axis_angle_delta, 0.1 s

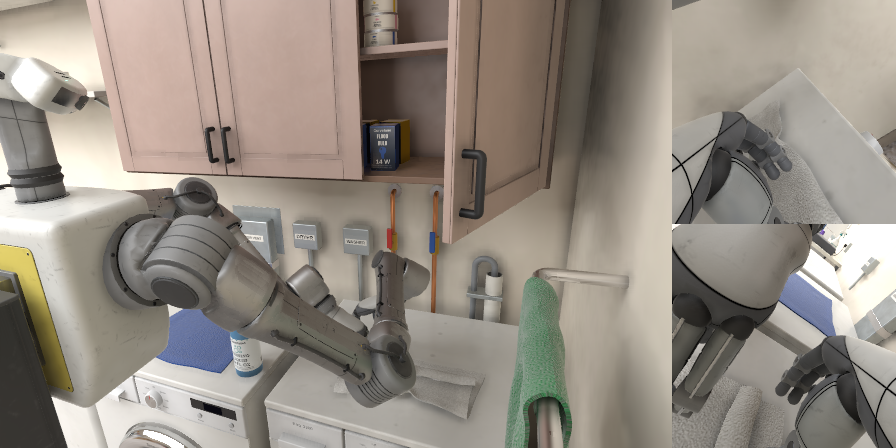R 609 -310 81, 0 3 -100, 11 99 3, 52, tips 13 17 134, 25 85 136, 6 85 135, -11 85 131. L 494 -300 82, 0 -2 -100, -6 100 -2, 53, tips 13 -17 134, 25 -86 135, 6 -86 135, -11 -85 131. Camera -328 -644 754, 87 38 -32, 39 -92 -5

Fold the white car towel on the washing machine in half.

right position: -0.7 -2.6 0.1; rotation: 0.01 0.00 -1.00 8.1; gripper: 4.8; thumb: 0.0 0.4 0.0; index: 0.0 -0.3 0.0; middle: 0.0 -0.2 0.0; ring: 0.0 -0.1 0.0
left position: -0.1 0.2 0.0; rotation: -0.04 0.00 1.00 5.5; gripper: 5.0; thumb: 0.0 -0.1 0.0; index: 0.0 0.1 0.0; middle: 0.0 0.0 0.0; ring: 0.0 0.1 0.0
